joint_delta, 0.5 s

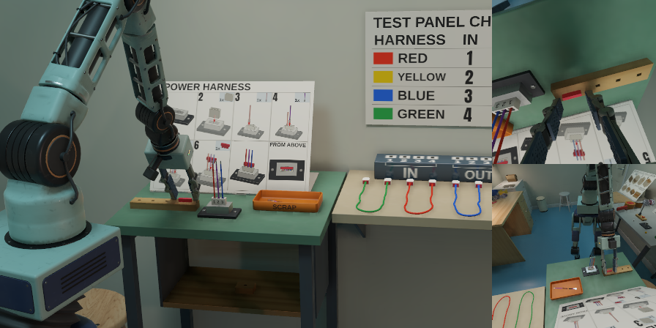R joints 3 40 13 114 26 -7 -36, 617 101 44, 53 14 -83, -24 97 1, 44. Torso joints 345. Base. Camera -972 -956 699, 84 46 -30, 47 -88 -5

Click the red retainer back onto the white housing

R501501501499499499500477 B500500500
